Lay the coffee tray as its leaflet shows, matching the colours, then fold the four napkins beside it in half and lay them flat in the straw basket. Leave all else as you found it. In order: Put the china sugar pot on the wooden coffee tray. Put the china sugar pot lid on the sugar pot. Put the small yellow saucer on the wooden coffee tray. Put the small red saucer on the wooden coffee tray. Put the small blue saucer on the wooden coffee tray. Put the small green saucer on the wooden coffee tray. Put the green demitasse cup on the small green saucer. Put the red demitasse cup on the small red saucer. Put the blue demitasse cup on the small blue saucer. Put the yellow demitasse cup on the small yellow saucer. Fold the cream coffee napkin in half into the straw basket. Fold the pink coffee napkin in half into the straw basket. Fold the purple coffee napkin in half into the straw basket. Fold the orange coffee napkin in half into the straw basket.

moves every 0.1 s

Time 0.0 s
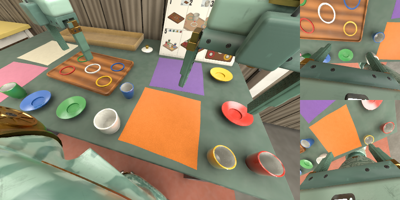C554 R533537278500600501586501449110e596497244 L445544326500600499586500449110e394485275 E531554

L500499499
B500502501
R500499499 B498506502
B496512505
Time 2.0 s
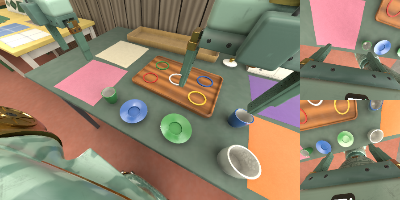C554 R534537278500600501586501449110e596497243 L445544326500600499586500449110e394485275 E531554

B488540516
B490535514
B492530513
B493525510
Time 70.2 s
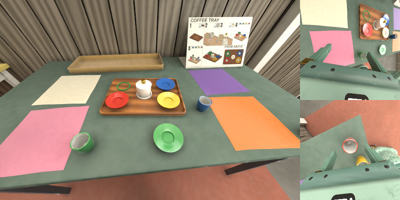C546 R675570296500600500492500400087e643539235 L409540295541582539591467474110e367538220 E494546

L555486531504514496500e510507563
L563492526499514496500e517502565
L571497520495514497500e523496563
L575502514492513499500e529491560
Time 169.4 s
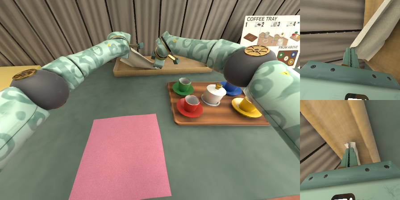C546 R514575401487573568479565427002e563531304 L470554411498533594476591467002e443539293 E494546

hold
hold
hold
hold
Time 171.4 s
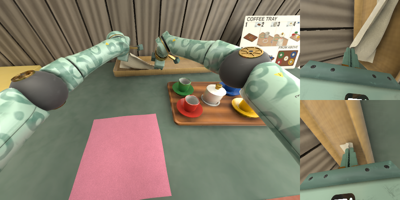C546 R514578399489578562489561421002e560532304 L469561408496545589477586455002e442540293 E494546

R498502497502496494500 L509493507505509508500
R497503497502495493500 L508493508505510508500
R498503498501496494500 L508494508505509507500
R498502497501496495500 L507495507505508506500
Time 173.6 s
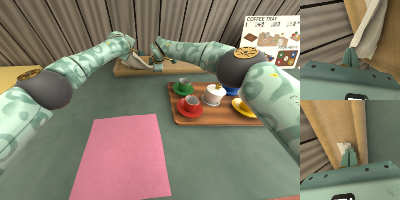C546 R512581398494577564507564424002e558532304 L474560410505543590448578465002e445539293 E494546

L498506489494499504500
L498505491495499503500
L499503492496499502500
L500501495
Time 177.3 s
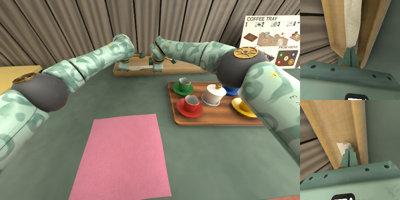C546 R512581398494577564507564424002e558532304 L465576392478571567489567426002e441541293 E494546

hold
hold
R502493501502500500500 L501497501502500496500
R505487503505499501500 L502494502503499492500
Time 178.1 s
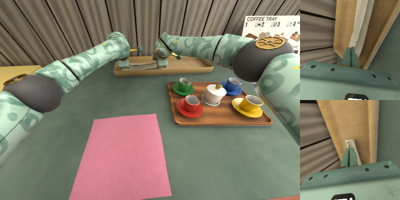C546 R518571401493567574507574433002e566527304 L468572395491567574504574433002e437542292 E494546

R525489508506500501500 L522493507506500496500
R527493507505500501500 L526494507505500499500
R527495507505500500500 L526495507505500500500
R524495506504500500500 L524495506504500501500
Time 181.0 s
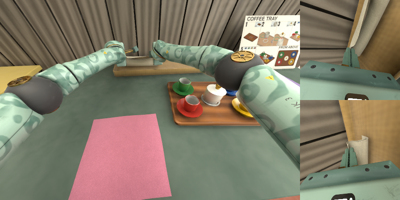C546 R512566413491544589505590456002e558534304 L461568407491544589504590456002e437543292 E494546

hold
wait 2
R501502495497500500500 L501502494497500499500
R502505489493500500500 L501505489493500499500
R502507484490500499500 L501507485491500499500
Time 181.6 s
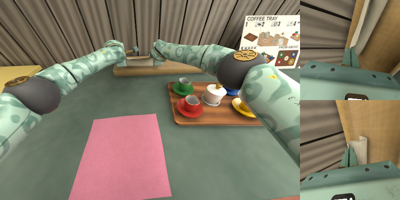C546 R512567410491548587505588452002e560533304 L462569405491549587505587451002e435543292 E494546

R502509482488500499500 L502509482489500499500
R502512481487500499500 L502512481487500499500
R503513482486500499500 L501513482486500499500
R502512484487500499500 L502513484487500499500
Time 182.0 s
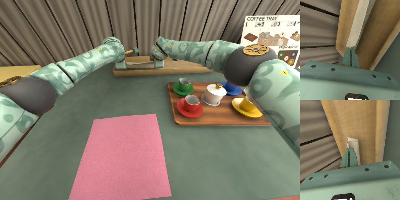C546 R513573403492564576506577436002e562530304 L463574397492564576506577436002e432543292 E494546

R501511486488500499500 L501512487488500499500
R501510489490500499500 L501511489490500499500
R501509491491500499500 L501509491491500499500
R501507492493500499500 L500508492493500499500
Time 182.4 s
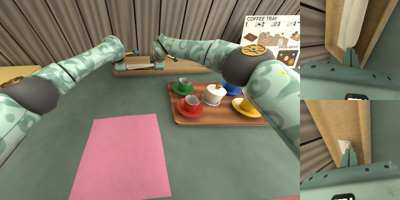C546 R514578398493576565507565425002e561531304 L463580392494575565508566425002e434543292 E494546

R500505494495500499500 L501505494495500500500
R500503496 L500502496497500500500
R501501498499501500500
R501499499 L500499499
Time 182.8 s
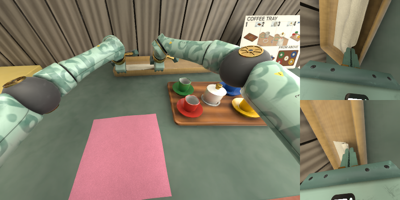C546 R514580396493579562508562422002e560531304 L463582391494579561508562422002e435543292 E494546

hold
hold
hold
R501498498498500499500 L500498498497500500500
R501497497495500499500 L499497497495500500500
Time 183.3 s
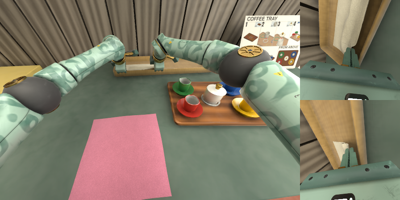C546 R514580396494580560507561421002e559531304 L463581391494580560508560421002e436543292 E494546

R501496496494500499500 L499497496494500500500
R500497495494499499500 L500498495494500500500
R500497496495499499500 L500498495495500500500
R500497496496500499500 L501498496496500500500
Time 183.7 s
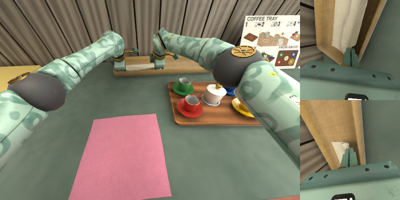C546 R514579395494585553509553416002e554531303 L463581389495584553508554416002e440541292 E494546

L500498498497500500500
L500498499
hold
hold
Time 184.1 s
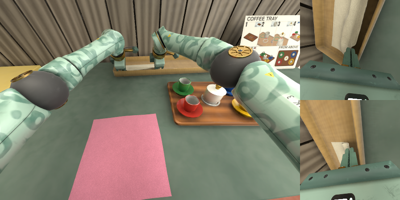C546 R514578394495586551509552415002e553531303 L463580389495586551508551415002e442540293 E494546

hold
hold
R500499499500500500511 L500499499500500500511
hold
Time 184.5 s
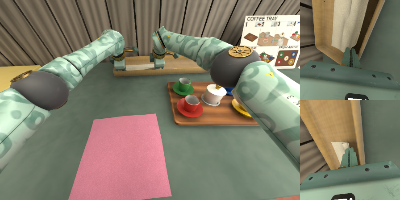C546 R514578394495586551509552415005e553531303 L463580389495586551508551415013e442540293 E494546

hold
hold
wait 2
R501490495499500500500 L500489495499500500500
R501479490497500500507 L501479489498500499507
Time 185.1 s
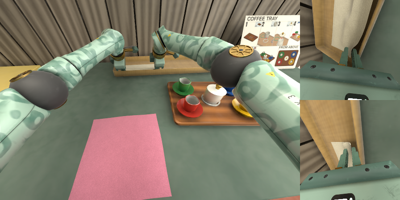C546 R514578394495586551509551415013e554530303 L463580388495586551508551414013e441539292 E494546

R500472481494500500500 L500472481495500499500e487484498
R499471474491501500509 L498471474491500499510
R499472472490501499500 L498472471490500499500
R498475471489500499511 L497474471490500499511
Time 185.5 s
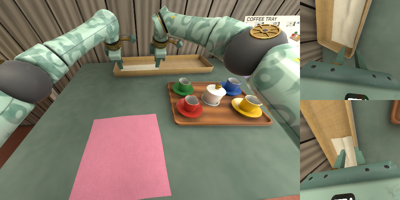C546 R514565384496591541508541409029e557521302 L463567378496591541509541409030e435533292 E494546

R498477473490500499500 L496478474490500500500
R499480477491500499500 L498480477491500500500
R499484482493500499500 L499484481492500499500
R498488486495500499500 L498488485494500499500
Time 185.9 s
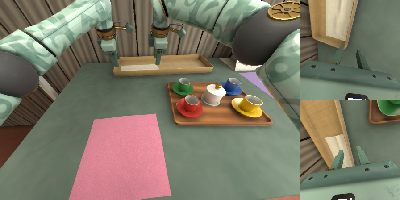C546 R513558375497595530509530405040e556514300 L462559369497595531509531405041e433528291 E494546

R499493491 L498493491
R500497496499500500500
R501499499499500500500 L501499499499500500500
hold
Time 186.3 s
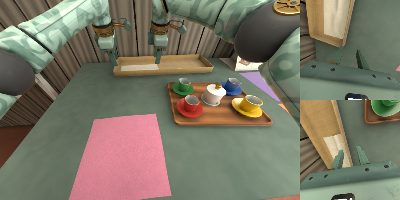C546 R513555372497597526509526404040e556513299 L462557366498596526510527404041e432527291 E494546

hold
R499501488499500500500 L499501488499500500500
R498503477498500500500 L498502477498500500500
R497503467498500500500 L496503467498500500500
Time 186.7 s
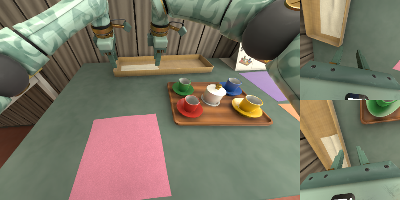C546 R512556367497597524509525404040e560511299 L461558362498597525510525404041e427528290 E494546

R497504460497500500500 L495504460497499500500
R497505455496499499500 L495506455496499500500
R496506453496499499500 L495506452495500499500
R496506452495500500500 L495506451495500499500
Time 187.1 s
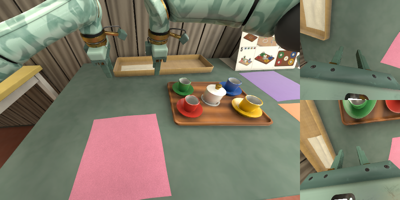C546 R511558351498598521511521403040e572507297 L460560346497598522510522403041e411529284 E494546

R496505452495500500500 L495506451495499500500
R496506452495500500500 L495507451494499500500
R496506452495500500500 L494507452494500500500
R496506452495499499500 L495507452495500499500
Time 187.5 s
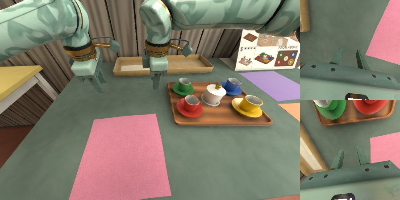C546 R508562328498599514511515402040e578506296 L457564322498599515511515402041e399526277 E494546

R496506452496499499500 L496507451495500499500
R497508453496500499500e502497498 L496508452495500500500
R498510453495500500500 L497510452495499500500
R499512454495500500500 L499513453495499500500
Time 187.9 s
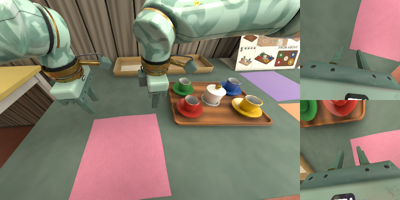C546 R507566308499600509512509401040e579505295 L456568301499600509512509401041e391525269 E494546

R501514455496500500500 L500515455495500500500
R502515459496500500500 L501516459496500500500
R503515463496500499500 L502516463496500499500
R503514469497500500500 L503515468496500499500
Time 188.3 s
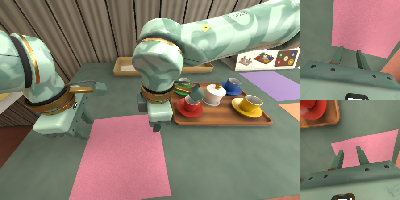C546 R508573290500600504512504401040e579508296 L456574284499600504512504401041e387527265 E494546

R502512474497500500500 L502513473497500500500
R502510479 L502510479498500500500
R502507483498500500500 L502508484
R501504490 L501504491
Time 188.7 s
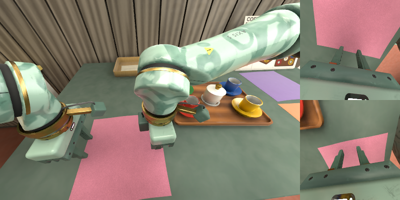C546 R509578281500600501512501401040e578511298 L457579274499600501512501401041e386528265 E494546

L501501496499500500500
hold
L500499500
hold
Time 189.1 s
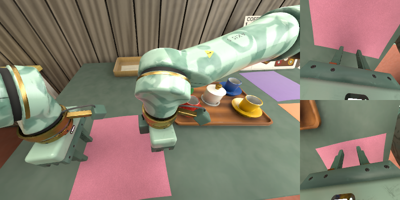C546 R509578280500600500512500401040e578511298 L457580273499600500512500401041e386528265 E494546

R500502500 L500502499
R500505500 L501505499
R499508500 L501507500
R499509499500499500500 L501509500
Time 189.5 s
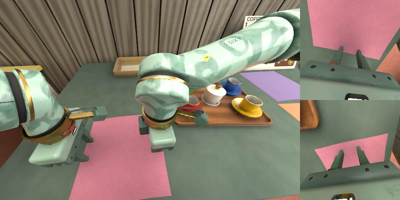C546 R508580280500600500512500401040e578512299 L458581273499600500512500401041e386530265 E494546

R499510499 L501510499
R499509500 L501508499
R500507500 L500507500500501499500
R500506499 L500507500
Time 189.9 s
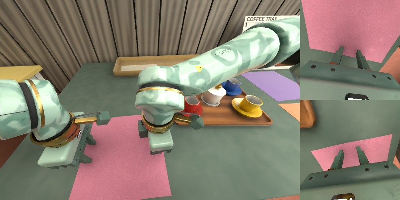C546 R508584280500600500512500401040e576515300 L458586273500600500512500401041e386533266 E494546

R500506499 L500505500500500500500
R500504500 L501504499
R500502500
hold
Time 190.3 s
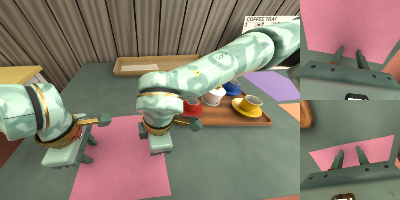C546 R508586280500600500512500401040e576516300 L458587274500600500511500401040e386534266 E494546

hold
R500501500500500500495 L500501500500500500495
hold
R500501500500500500497 L500501500501499499497
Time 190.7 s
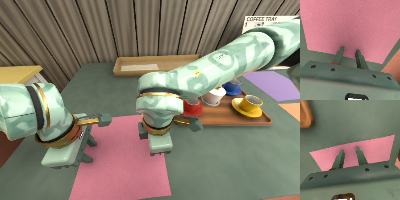C546 R508586281500600501512501401035e576516300 L458587273499600499511499401036e386534266 E494546

hold
L500501501501500500500
hold
R500501499499500500495 L500501500500500500495
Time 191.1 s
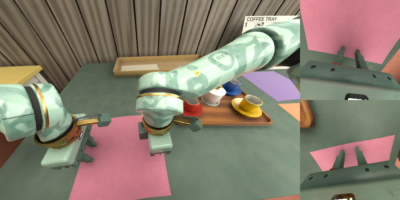C546 R508586281500600501513501401028e576516300 L458587273500600499512499401028e386534266 E494546

hold
L500501501
L500501501501500500500
R500501499500500500495 L500501501501500500495
hold
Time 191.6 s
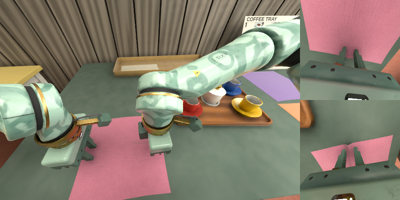C546 R508586281500600501512501401024e576516300 L458587273500600499512499401024e386534266 E494546

R500501499500500500497 L500501500501500500497
hold
hold
hold
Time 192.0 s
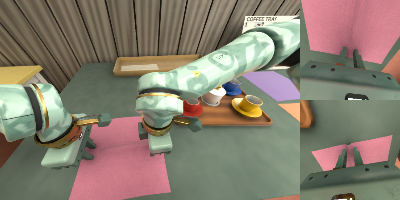C546 R508586280500600501513501401021e576515300 L458587273500600500512500401021e386534266 E494546

R500501500499500500495 L500501500500500500495
hold
L500501500500500500497
hold
